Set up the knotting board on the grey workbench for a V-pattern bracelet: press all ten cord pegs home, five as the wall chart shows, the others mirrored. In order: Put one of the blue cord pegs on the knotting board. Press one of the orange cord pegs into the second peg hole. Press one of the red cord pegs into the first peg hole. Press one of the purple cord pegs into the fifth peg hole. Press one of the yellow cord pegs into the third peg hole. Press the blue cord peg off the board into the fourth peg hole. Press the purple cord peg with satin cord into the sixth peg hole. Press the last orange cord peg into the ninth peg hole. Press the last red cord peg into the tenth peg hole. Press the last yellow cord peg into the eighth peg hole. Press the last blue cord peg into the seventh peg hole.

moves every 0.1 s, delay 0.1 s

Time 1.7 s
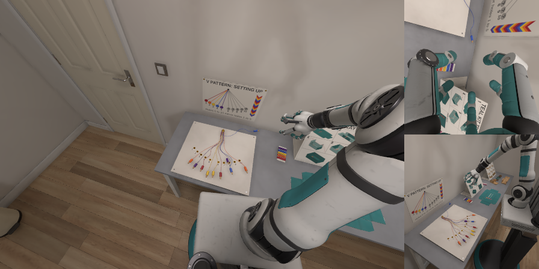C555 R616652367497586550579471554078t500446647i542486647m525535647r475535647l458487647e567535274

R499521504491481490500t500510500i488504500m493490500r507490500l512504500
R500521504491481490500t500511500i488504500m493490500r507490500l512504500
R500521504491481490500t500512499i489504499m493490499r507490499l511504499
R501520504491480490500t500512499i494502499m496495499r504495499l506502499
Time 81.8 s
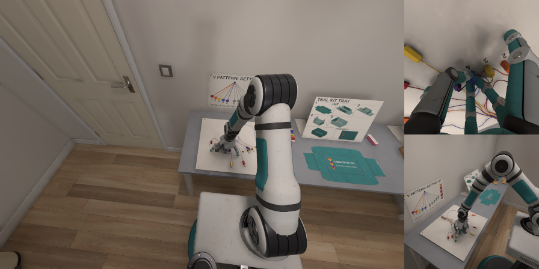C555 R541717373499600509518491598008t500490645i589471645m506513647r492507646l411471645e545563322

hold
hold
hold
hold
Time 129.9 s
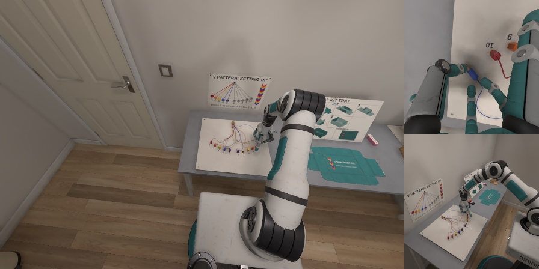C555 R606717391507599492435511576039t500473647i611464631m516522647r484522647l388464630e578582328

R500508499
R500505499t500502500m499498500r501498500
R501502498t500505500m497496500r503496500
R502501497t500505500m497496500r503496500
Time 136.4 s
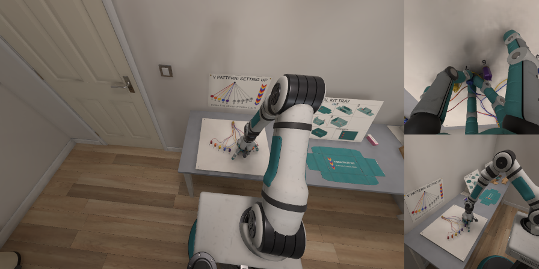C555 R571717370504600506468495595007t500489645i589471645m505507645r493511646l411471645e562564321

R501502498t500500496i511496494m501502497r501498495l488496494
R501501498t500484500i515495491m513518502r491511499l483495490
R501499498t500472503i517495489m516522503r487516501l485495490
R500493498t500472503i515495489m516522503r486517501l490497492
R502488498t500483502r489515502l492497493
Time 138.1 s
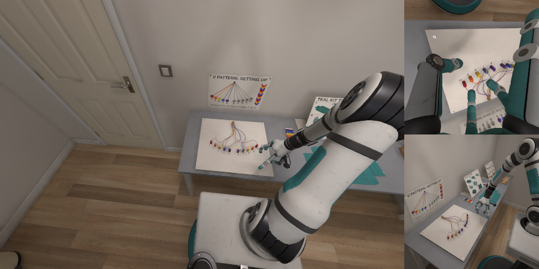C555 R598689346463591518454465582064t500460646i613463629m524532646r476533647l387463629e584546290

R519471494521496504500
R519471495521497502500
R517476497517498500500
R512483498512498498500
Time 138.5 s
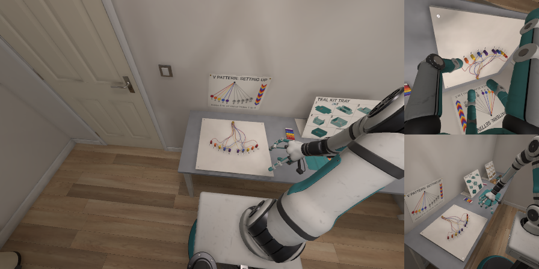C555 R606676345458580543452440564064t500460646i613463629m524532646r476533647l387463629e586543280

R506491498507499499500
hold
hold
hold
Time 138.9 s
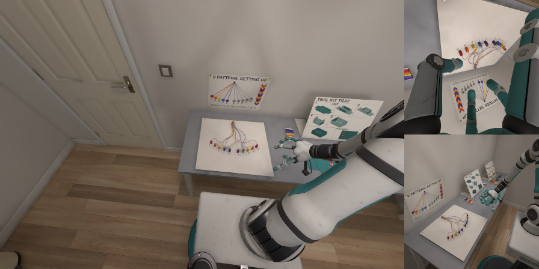C555 R609673344458576549451435558064t500460646i613463629m524532646r476533647l387463629e586542279

hold
hold
R499500500
hold
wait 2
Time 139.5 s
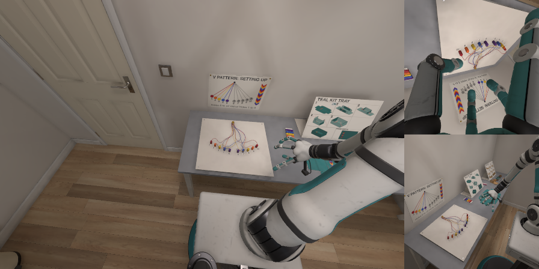C555 R608673345458576549451435558064t500460646i613463629m524532646r476533647l387463629e586542279

hold
hold
R499499499
hold
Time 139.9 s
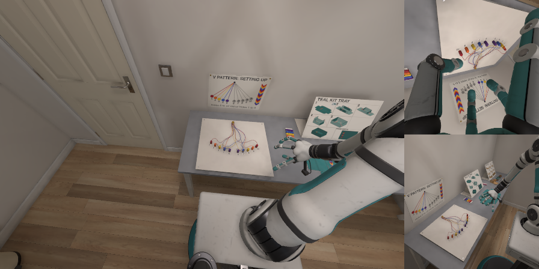C555 R608673345458576549451435558064t500460646i613463629m524532646r476533647l387463629e586542279

hold
hold
hold
hold
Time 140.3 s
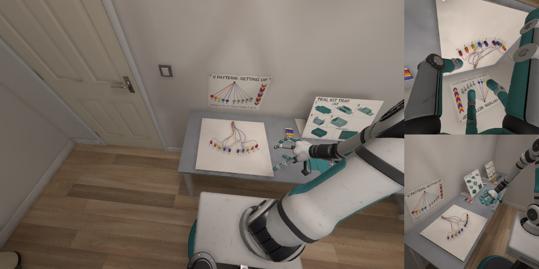C555 R608673345458576549451435558064t500460646i613463629m524532646r476533647l387463629e586542279

done
